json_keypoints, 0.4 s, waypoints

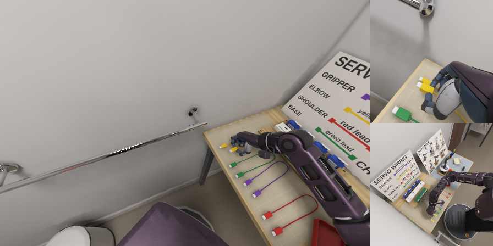R 429 78 862, -28 14 -95, 42 91 1, 4, tips 15 26 90, 15 49 91, 5 37 56, -8 34 51, -18 34 45. Base. Camera 107 50 1345, 46 42 -78, 67 -74 0
{"arm": {"points": [462.6, 60.7, 976.2, 423.5, 66.6, 862.3, 433.7, 88.6, 862.5], "thumb": [15.1, 26.2, 89.9], "index": [15.2, 49.2, 91.5], "middle": [5.4, 36.9, 55.6], "ring": [-8.0, 34.2, 50.6], "little": [-18.0, 33.9, 45.3]}, "base": [0.0, 0.0, 0.000]}

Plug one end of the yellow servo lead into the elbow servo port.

{"arm": {"points": [502.1, 33.3, 1013.8, 489.6, 35.8, 894.0, 498.4, 53.7, 895.2], "thumb": [15.5, 29.1, 88.9], "index": [16.2, 45.4, 90.4], "middle": [5.3, 36.9, 55.5], "ring": [-8.0, 34.9, 50.0], "little": [-17.8, 33.8, 45.4]}}
